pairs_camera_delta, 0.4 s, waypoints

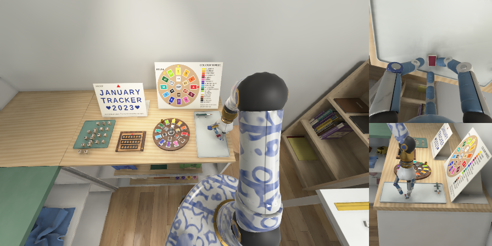R 214 67 814, 0 57 82, 18 -81 56, 30, tips 0 -23 147, 20 11 146, -20 12 146. Base. Camera 746, 0 -57 -82

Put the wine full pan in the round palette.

position x=+1 y=+5 z=+15 grip=+1 thumb thumb_x=+0 thumb_y=+0 thumb_z=+0 index index_x=+0 index_y=+1 index_z=+0 middle middle_x=+0 middle_y=+0 middle_z=+0 | base forward=+0 left=+0 turn_left=+0.0
